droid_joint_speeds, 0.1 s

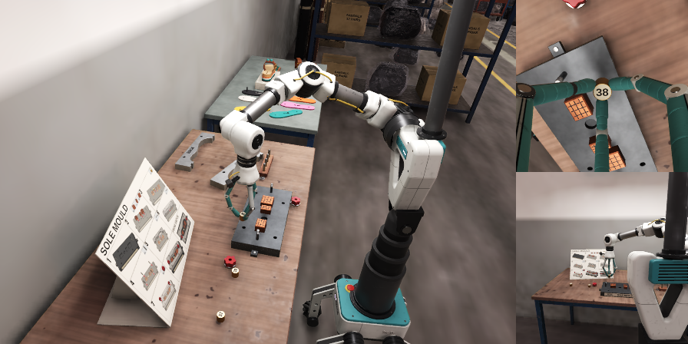R joints 119 -1 -122 65 -54 74 -65, 585 135 110, 0 0 -100, 48 -88 0, 17, tips 0 -15 199, 14 7 199, -13 7 199. Torso joints 281. Base. Camera 527 1080 900, 2 -84 -55, -100 -6 7

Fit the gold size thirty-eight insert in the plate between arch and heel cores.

[0.24, 0.21, -0.16, 0.54, 0.06, -0.24, 1.42, 0.99, 0.000, 0.000, 0.000, 0.000, 0.000, 0.000, 0.000, 0.000, 0.000, 0.002, 0.000, 0.000, 0.00]
